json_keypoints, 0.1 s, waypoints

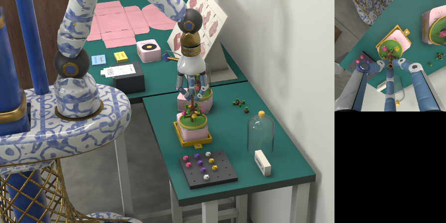R 417 -102 162, -1 0 -100, 95 32 0, 11, tips 0 -13 146, 12 6 147, -12 7 147. Base. Camera 88 -1597 1053, 14 84 -53, 98 -19 -5
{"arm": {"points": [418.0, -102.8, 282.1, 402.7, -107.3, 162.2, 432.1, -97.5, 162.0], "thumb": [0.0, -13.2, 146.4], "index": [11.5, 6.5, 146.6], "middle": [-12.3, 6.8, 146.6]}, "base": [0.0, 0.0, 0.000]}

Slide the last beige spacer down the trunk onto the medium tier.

{"arm": {"points": [417.4, -103.5, 278.9, 407.4, -106.3, 158.9, 426.3, -100.0, 158.8], "thumb": [0.0, -10.4, 145.1], "index": [7.1, 3.8, 144.4], "middle": [-7.7, 4.1, 144.3]}, "base": [-0.3, -0.4, 0.000]}
